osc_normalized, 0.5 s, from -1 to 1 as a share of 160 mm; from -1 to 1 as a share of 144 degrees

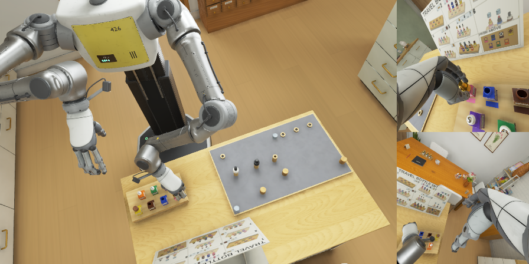R 562 10 547, 0 0 -100, 100 0 0, 104, tips 9 -10 133, 25 112 135, 7 113 135, -11 113 131. L 555 132 87, 0 -1 -100, -64 -77 1, 20, tips 16 -32 134, 26 -69 135, 7 -68 135, -11 -43 72. Base. Camera 951 365 1253, -51 -9 -86, 5 99 -13

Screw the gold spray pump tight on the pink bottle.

[-0.002, 0.002, 0.001, 0.000, 0.000, 0.000, -1.00, 0.000, 0.000, 0.000, 0.000, 0.000, 0.000, 0.000, 0.000, 0.000, 0.000, 0.000, 0.000, -0.003, 0.000, -0.001, 0.000, -0.002, 0.009, 0.95, 0.001, -0.061, -0.017, -0.004, 0.025, -0.005, -0.005, 0.022, -0.009, 0.000, 0.000, -0.019, 0.000, 0.000, 0.000]
